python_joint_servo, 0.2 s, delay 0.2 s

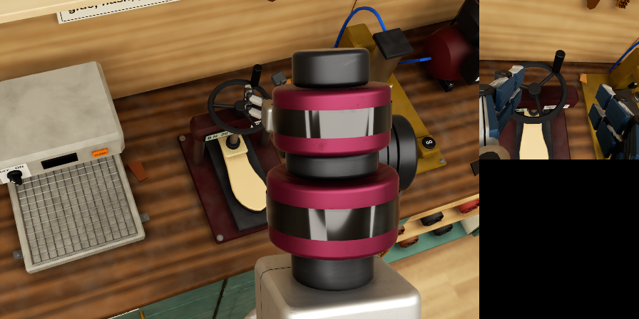R joints 15 24 128 0 -25 0, 576 -143 392, 76 -20 -61, -25 -97 0, 90. Torso joints 305. Camera -44 294 1430, 41 -26 -87, -35 -93 11
arm.servo_j([0.258, 0.423, 2.241, -0.008, -0.431, 0.007])
arm.gripper.move(0.090)
torso.move(0.305)

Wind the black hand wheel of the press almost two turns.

finish()
